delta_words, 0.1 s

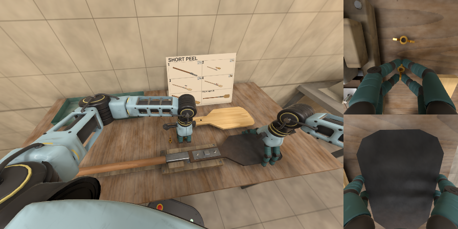R 389 497 236, 0 100 0, 14 0 -99, 112, tips 19 -77 124, 19 76 125, -19 76 125, -19 -77 125. L 53 509 288, 0 100 -1, -15 1 99, 0, tips 19 9 131, 19 -6 131, -19 -9 131, -19 7 131. Base. Head 17 49. Camera 1358, 0 75 66, 100 0 0

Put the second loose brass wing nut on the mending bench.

R down 2 tipaway 0t500514506i500475508m500474509r500530510 L down 7 tipaway 0 open 1t500502500i500498500m500498500r500502500 B500500500
